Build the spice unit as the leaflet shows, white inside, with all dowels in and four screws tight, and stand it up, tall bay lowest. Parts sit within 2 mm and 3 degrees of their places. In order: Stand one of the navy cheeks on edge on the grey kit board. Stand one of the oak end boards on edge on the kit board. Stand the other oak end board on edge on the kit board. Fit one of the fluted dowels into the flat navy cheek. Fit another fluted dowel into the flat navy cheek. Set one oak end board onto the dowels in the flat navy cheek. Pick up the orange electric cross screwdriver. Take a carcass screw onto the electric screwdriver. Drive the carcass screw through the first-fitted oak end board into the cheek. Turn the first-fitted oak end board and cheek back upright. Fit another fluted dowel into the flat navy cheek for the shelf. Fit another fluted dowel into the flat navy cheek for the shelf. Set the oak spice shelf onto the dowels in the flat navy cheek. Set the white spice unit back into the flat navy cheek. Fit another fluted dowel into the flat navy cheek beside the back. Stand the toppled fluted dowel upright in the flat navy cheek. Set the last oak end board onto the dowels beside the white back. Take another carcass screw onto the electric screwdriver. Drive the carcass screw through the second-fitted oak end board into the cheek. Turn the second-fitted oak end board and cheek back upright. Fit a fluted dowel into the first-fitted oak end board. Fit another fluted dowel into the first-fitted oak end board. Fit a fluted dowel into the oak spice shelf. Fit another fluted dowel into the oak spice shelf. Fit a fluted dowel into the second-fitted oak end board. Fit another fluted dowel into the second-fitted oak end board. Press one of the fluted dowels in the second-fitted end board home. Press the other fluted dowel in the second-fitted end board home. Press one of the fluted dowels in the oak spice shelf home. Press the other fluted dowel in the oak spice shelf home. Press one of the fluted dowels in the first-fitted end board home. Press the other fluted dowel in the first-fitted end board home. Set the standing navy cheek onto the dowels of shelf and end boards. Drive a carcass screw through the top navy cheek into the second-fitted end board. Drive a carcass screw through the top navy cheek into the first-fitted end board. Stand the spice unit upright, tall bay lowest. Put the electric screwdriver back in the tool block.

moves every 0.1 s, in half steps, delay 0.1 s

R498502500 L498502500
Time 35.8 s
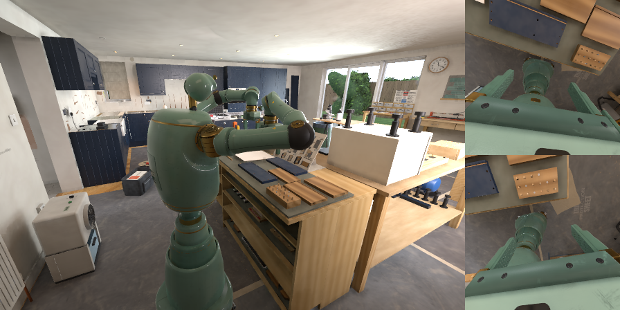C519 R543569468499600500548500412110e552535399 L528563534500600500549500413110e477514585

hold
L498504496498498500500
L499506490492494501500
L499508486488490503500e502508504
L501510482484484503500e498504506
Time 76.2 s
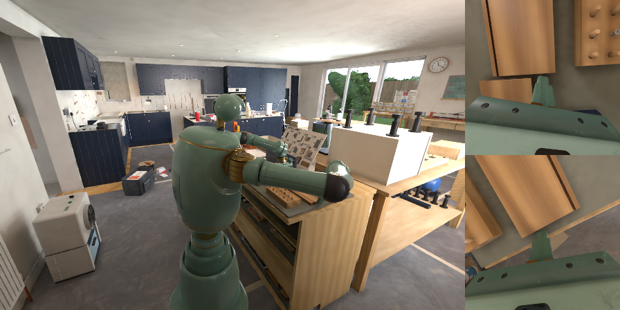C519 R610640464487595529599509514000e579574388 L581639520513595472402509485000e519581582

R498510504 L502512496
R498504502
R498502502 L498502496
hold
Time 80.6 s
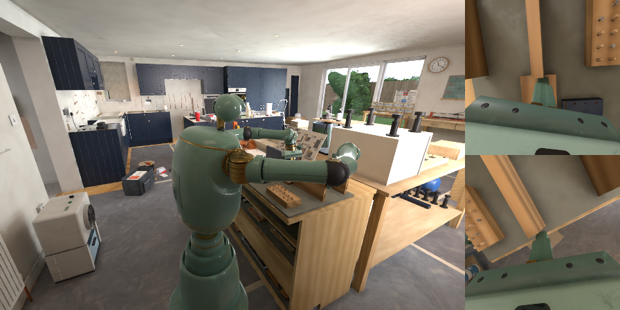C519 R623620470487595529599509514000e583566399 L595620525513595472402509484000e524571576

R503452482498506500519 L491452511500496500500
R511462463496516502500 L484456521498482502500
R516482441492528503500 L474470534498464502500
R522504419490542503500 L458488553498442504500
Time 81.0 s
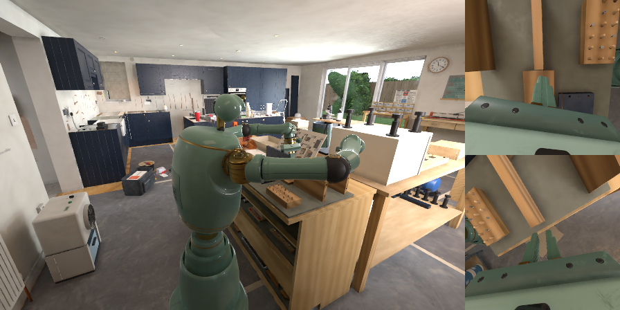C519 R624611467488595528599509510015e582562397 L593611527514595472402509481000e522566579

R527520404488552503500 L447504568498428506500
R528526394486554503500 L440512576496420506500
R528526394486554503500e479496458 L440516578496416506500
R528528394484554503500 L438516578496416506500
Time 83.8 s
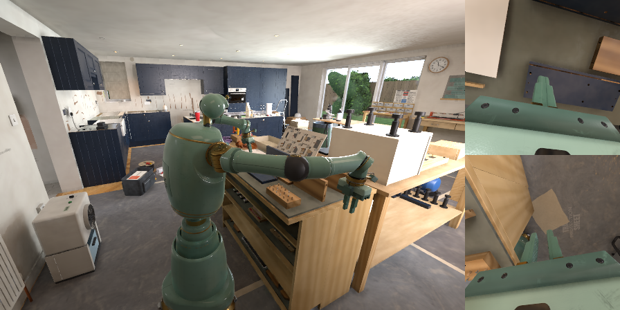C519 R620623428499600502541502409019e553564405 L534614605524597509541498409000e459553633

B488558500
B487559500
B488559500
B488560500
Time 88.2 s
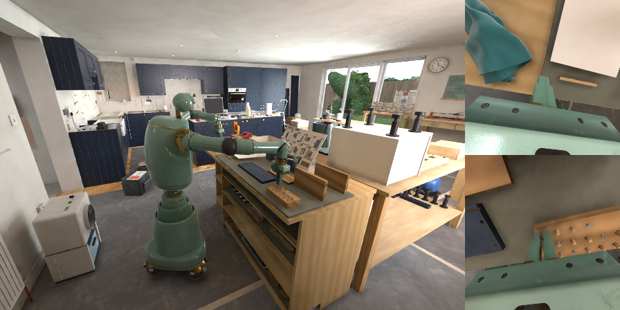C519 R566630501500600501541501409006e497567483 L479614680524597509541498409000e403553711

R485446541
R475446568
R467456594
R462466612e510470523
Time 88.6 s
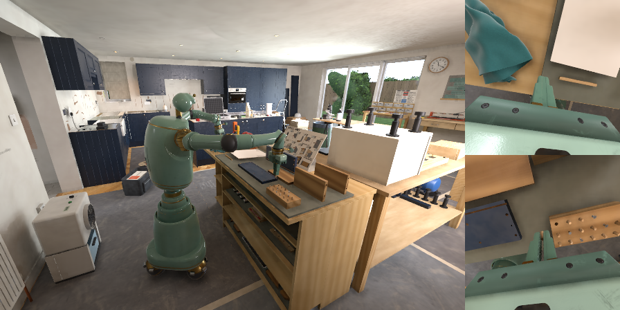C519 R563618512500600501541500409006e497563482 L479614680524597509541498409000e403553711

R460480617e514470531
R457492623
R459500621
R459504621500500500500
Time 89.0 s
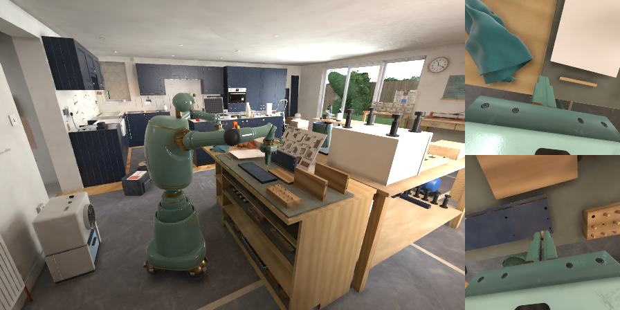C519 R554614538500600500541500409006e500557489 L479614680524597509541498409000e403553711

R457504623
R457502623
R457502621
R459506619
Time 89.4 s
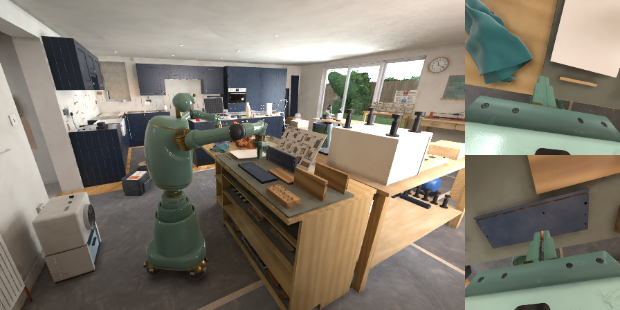C519 R546614565500600500541500409006e505554503 L479614680524597509541498409000e403553711

R459514619e513486593
R459524619e509492599
R462536612e506510591
R467546600
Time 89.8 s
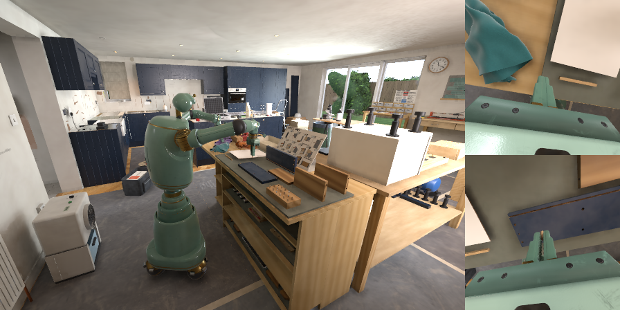C519 R537617592500600500541500409006e509551524 L479614681524597509541498409000e403553711

R472554580
R482552555
R490544529
R497530508
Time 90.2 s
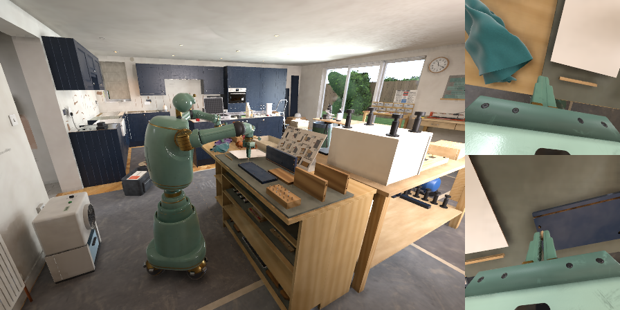C519 R532627607499600500541500409006e509557540 L479614680524597509541498409000e403553711

R500516500
hold
R500504498
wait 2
R498506500
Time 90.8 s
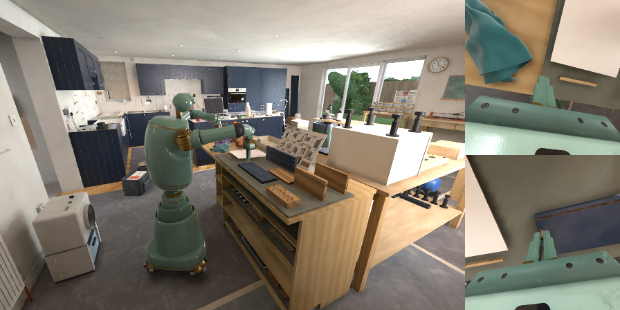C519 R532630608500600500541500409006e509559541 L479614680524597509541498409000e403553711

R498510502
R498516502
R498516502
R498516500
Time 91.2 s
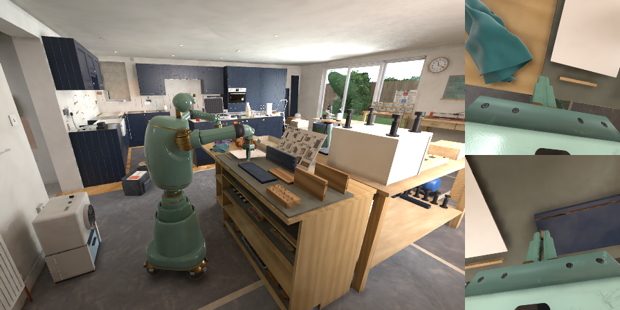C519 R532632608500600500541500409006e509560541 L479614680524597509541498409000e403553711

R498518500
R500520500
R500518500
R498518498
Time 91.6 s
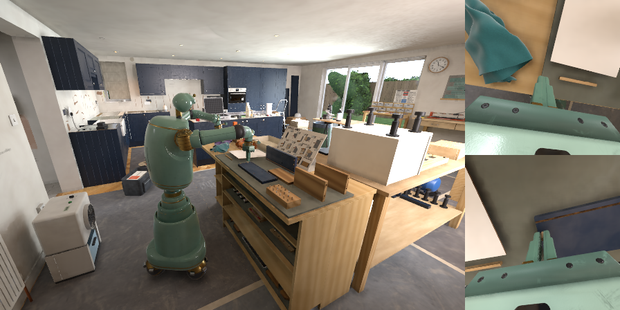C519 R532635608500600501541501409006e509562542 L479614680524597509541498409000e403553711

R500516498
R500514498
R500510500500500500515
R500508500500500500513
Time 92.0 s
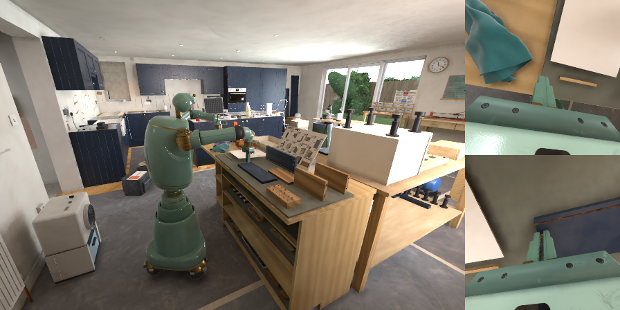C519 R531637608500600501541500409006e509563542 L479614680524597509541498409000e403553711

hold
hold
R498498498
R498482498
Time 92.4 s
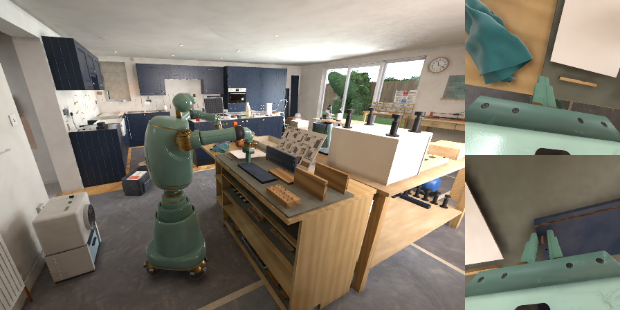C519 R532637608500600500541500409019e509564542 L479614680524597509541498409000e403553711

R500464498
R503454486
R507452464
R517462427
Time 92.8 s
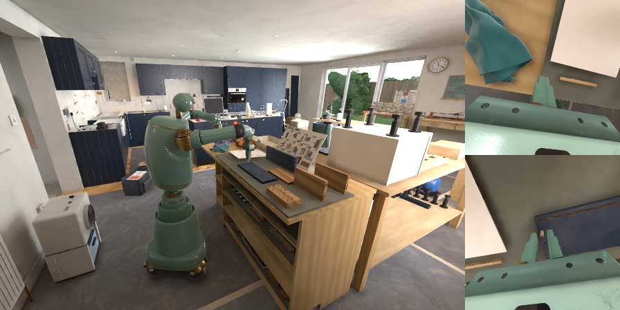C519 R532630607500600501541501409019e509560540 L479614681524597509541498409000e403553711

R528474392
R531482376 L500502498
R531482372
R531482372
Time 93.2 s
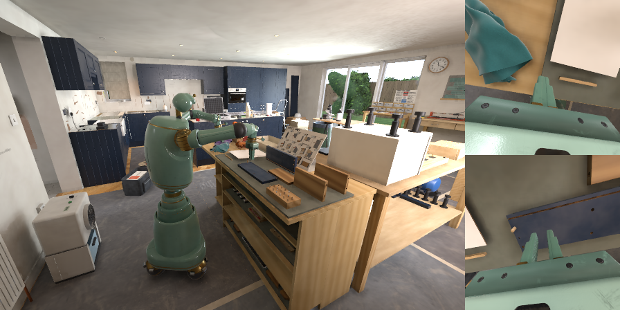C519 R537623586500600501541501409019e509556520 L479614680524597509541498409000e403553711

R531482374e476494408
R531486374
R531490374
R533504372
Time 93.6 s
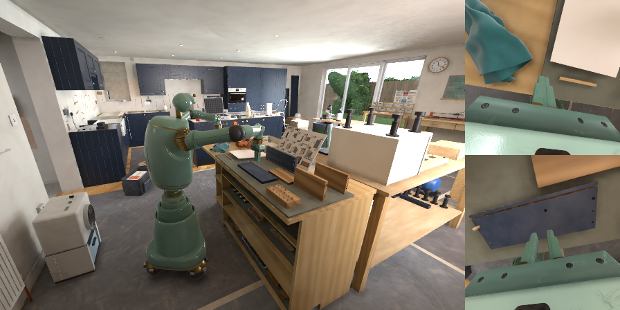C519 R544618559500600501541501409019e504555498 L479614680524597509541498409000e403553711

R533516372
R533522374
R533522372
R531522374
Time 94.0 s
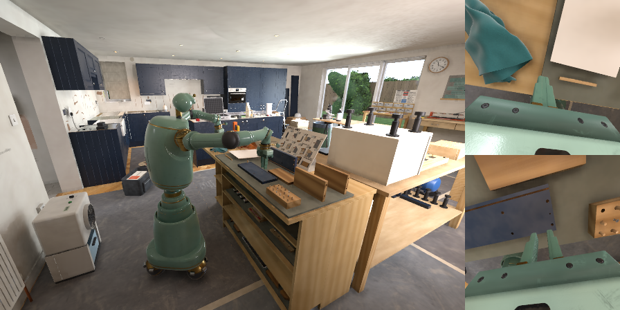C519 R551620531500600501541501409019e497560483 L479614680524597509541498409000e403553711

R531522374
R528518390
R522516411500502500500e489502487
R514510449e496498496
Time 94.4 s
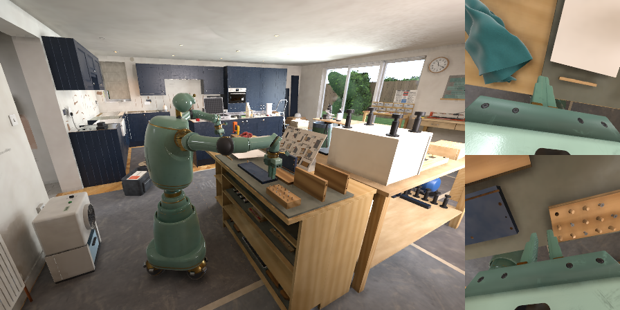C519 R557624505500600501541501409019e492565475 L479614680524597509541498409000e403553711

hold
R500504500
hold
hold
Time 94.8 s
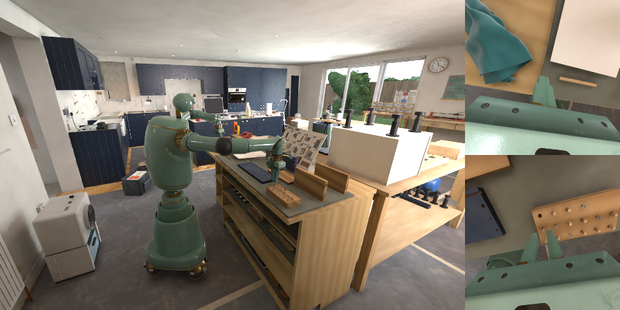C519 R559625498500600501541501409019e491565475 L479614680524597509541498409000e403553711

hold
hold
R498504502
hold
hold
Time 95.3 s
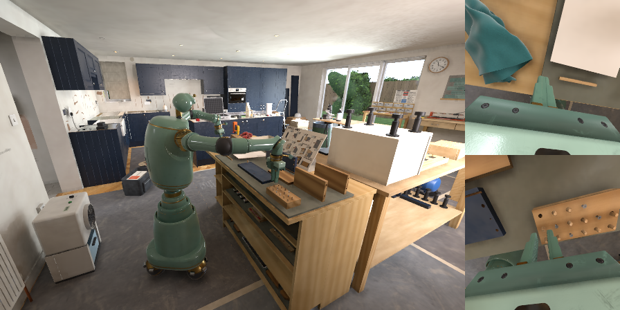C519 R559625499500600501541501409019e491565475 L479614680524597509541498409000e403553711

hold
R502512500
R502522498
R502532498498498500500
R502536498
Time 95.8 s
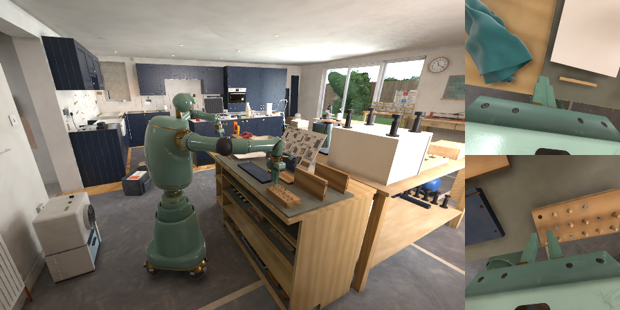C519 R559627498500600501540501409019e491565475 L479614680524597509541498409000e403553711

R502532498
R500520500
R498512500
R498506500500500500481
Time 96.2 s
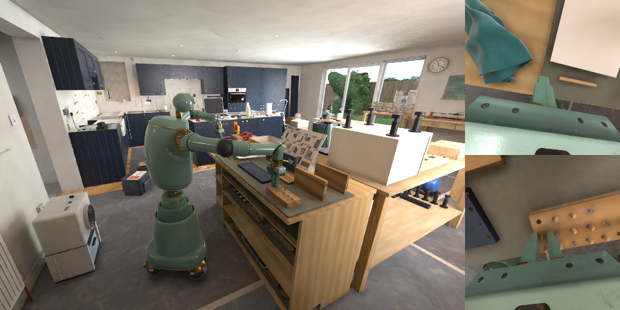C519 R560633498500600500541500409019e492567476 L479614680524597509541498409000e403553711

hold
R500502500
hold
R500500500
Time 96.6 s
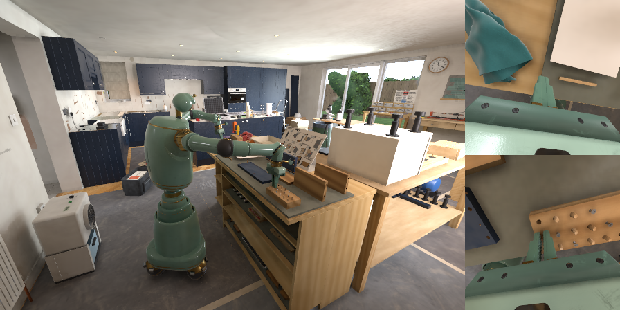C519 R560633498500600500541500409006e492567476 L479614680524597509541498409000e403553711

R500494500
R498484500
R496468506
R491454515
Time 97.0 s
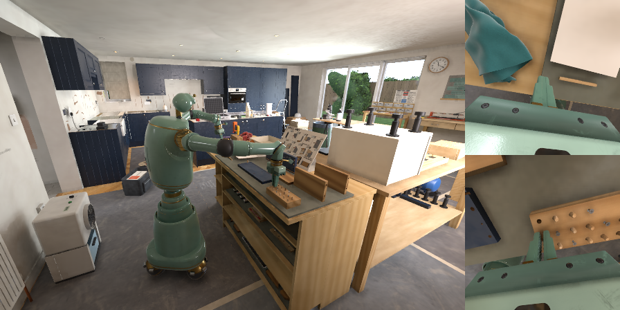C519 R560631498500600500541500409006e492567476 L479614680524597509541498409000e403553711

R481446541
R471446566
R461458591
R454470607
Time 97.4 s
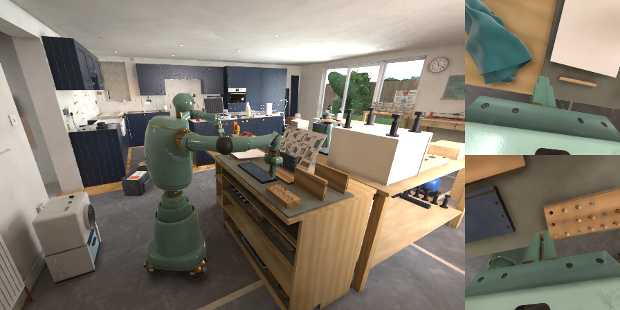C519 R556619507500600500541500409006e491563475 L479614680524597509541498409000e403553711

R450482615e518474525
R448492617e522474534
R447498619e527478542
R447504621e528476554
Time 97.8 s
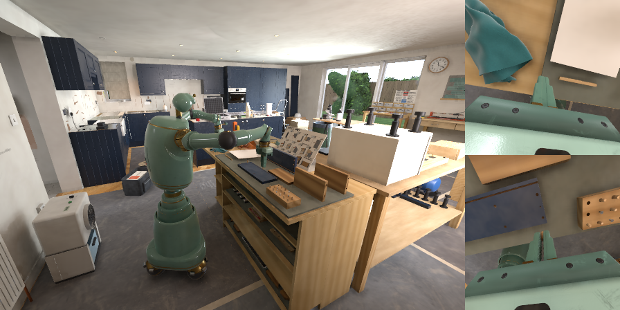C519 R546614531500600499541499409006e495558481 L479614680524597509541498409000e403553711

R449506619
R449504619
R447504621
R447506619
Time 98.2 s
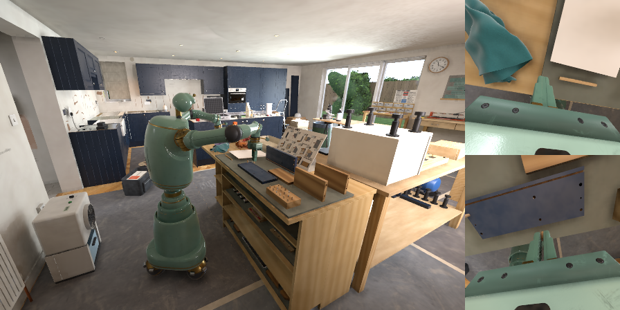C519 R536614557500600499541500409006e502553494 L479614680524597509541498409000e403553711

R450514617
R450524615
R452538609
R457550601
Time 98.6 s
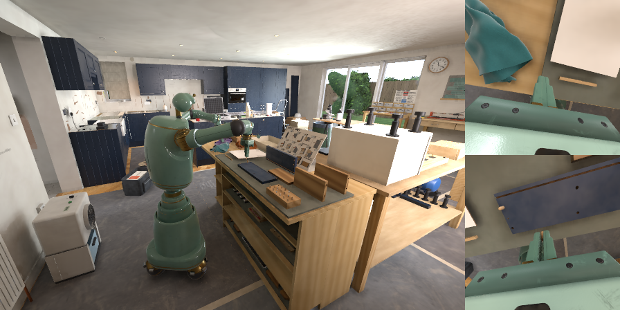C519 R526615580499600499541500409006e507550514 L479614680524597509541498409000e403553711

R466556580502500498500
R476554554
R486544529
R495530510
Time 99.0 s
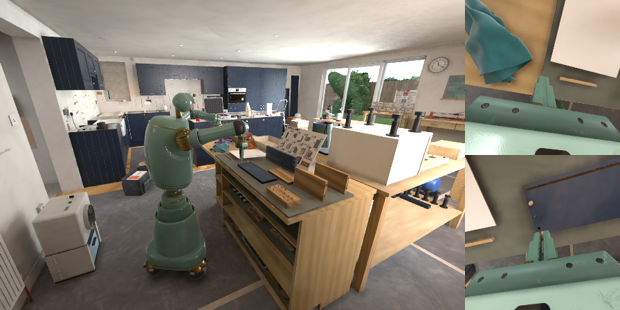C519 R518627600500600499541500409006e509554531 L479614681524597509541498409000e403553711

R498518502
hold
hold
hold
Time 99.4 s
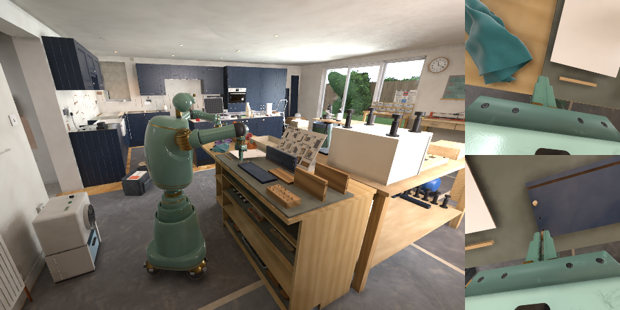C519 R517630602500600500541500409006e510557532 L479614680524597509541498409000e403553711

R500508498
R498512498
R498514498
R498516498
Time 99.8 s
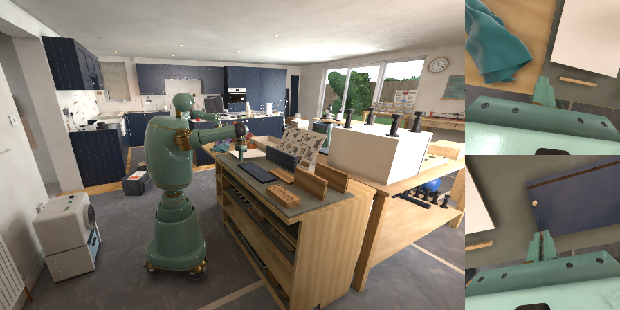C519 R517632601500600500541500409006e510557532 L479614680524597509541498409000e403553711

R498518498
R498518498
R500518500
R500520500
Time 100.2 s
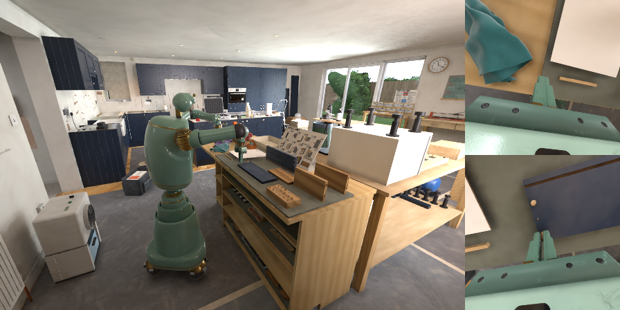C519 R516634601500600500541500409006e510559532 L479614680524597509541498409000e403553711

R502520500
R502522500
hold
R500512498500500500514
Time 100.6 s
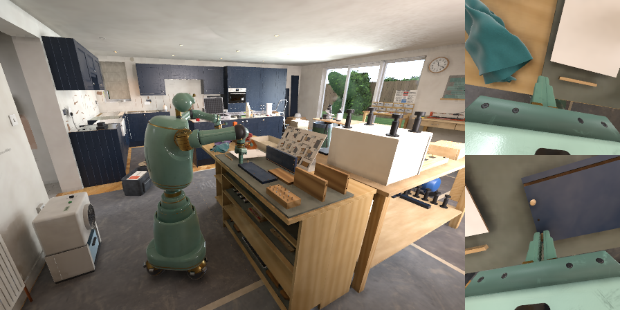C519 R517637601500600500541500409006e510560532 L479614680524597509541498409000e403553711

R500508498500500500513
hold
hold
R498498500
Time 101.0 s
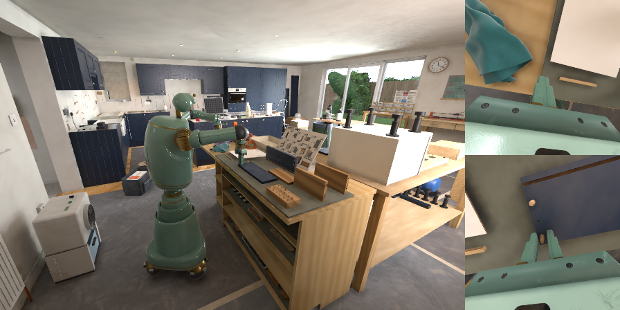C519 R517638601499600500541500409019e510561532 L479614680524597509541498409000e403553711

R498484500
R500466500
R500456500
R498460500
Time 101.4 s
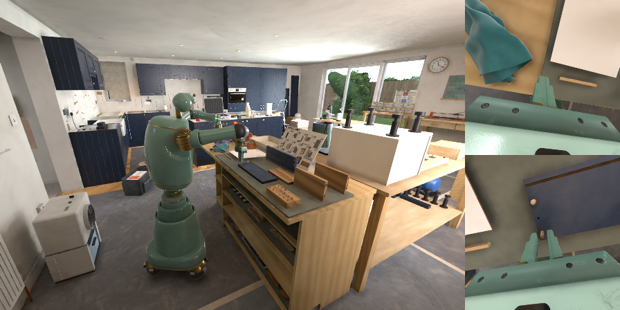C519 R517632601500600500541500409019e510558532 L479614680524597509541498409000e403553711

R498476500
hold
hold
hold
R509500485500510500527
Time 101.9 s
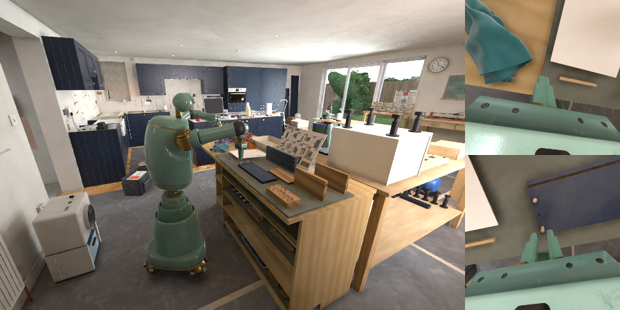C519 R517627601500600500541501409019e509555531 L479614680524597509541498409000e403553711

R521496465500520500500
R538490441500532500500
R552484421500542500500
R559482408500550500500
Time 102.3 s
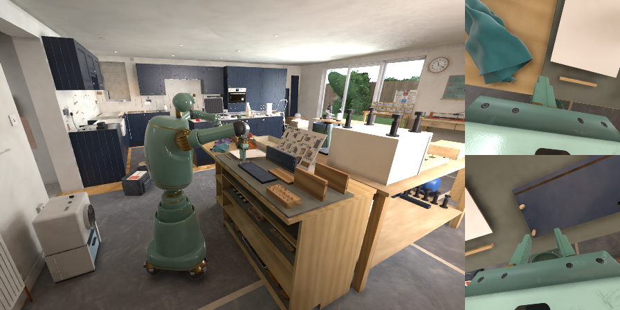C519 R522626594500600500528500404046e509554525 L479614680524597509541498409000e403553711

R563480402500554500500
R565480402498556500500
R563480402498556500500
R563478402500554500500
